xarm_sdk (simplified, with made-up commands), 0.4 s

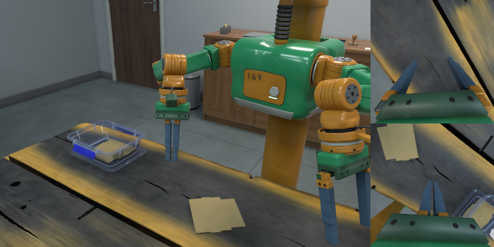R 446 -71 72, 20 14 -97, 58 -81 1, 5. L 439 344 94, 13 32 -94, 94 -33 2, 80. Camera 926 401 474, -68 -60 -42, -66 75 0
right.set_servo_cartesian([445.6, -70.9, 71.7, 179.7, -14.2, 35.6])
right.set_gripper_position(56)
left.set_servo_cartesian([438.6, 343.6, 93.6, 178.7, -20.0, 71.3])
left.set_gripper_position(850)

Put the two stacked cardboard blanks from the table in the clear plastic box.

right.set_servo_cartesian([445.4, -62.1, 70.6, 179.7, -14.6, 36.6])
right.set_gripper_position(425)
left.set_servo_cartesian([438.7, 343.7, 93.5, 178.7, -20.0, 71.3])
